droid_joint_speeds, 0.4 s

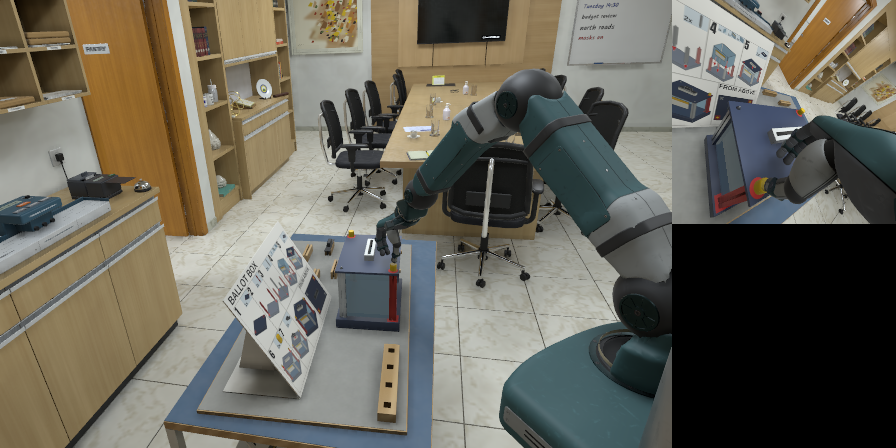R joints 0 43 95 5 -1, 698 18 237, 0 -1 -100, 100 2 0, 32, tips 15 23 124, 21 70 125, 4 70 125. Torso joints 817. Base. Camera -196 587 807, 83 -39 -41, -44 -90 -4

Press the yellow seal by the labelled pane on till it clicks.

[0.00, 0.11, -0.04, -0.05, 0.04, 0.67, 0.000, 0.000, 0.000, 0.000, 0.000, 0.000, 0.000, 0.000, 0.000, 0.000, 0.000, 0.000, 0.000]
